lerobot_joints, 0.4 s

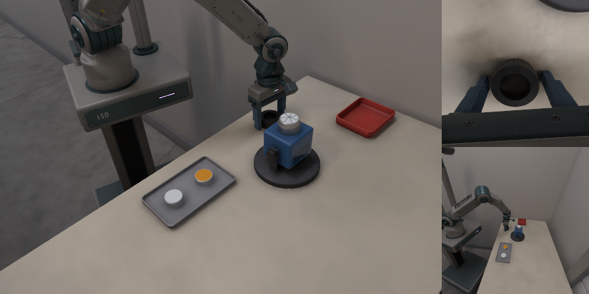R joints -14 47 40 107 -45 42 -109, 417 347 12, 1 1 -100, 16 -99 0, 72. Torso joints 536. Camera 1117 -96 637, -70 29 -66, 44 90 -7
{"j1.pos": -14.5, "j2.pos": 46.8, "j3.pos": 39.9, "j4.pos": 107.2, "j5.pos": -44.5, "j6.pos": 42.1, "j7.pos": -109.1, "grip.pos": 66, "t1.pos": 535.5}

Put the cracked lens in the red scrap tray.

{"j1.pos": -13.8, "j2.pos": 45.4, "j3.pos": 40.9, "j4.pos": 107.2, "j5.pos": -43.5, "j6.pos": 43.4, "j7.pos": -109.9, "grip.pos": 66, "t1.pos": 535.6}
